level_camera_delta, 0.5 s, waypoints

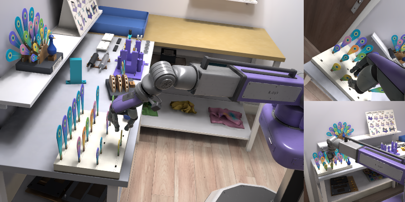R -31 622 862, 1 99 11, -100 2 -2, 15, tips 15 33 122, 23 63 123, 6 63 123, -8 31 78, -18 33 70. Base. Camera 698, 5 51 86, 99 -11 0

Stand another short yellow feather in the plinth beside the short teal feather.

R500528500500500500485t500508500i500491498m500489500r500500500l500500500 B500500500
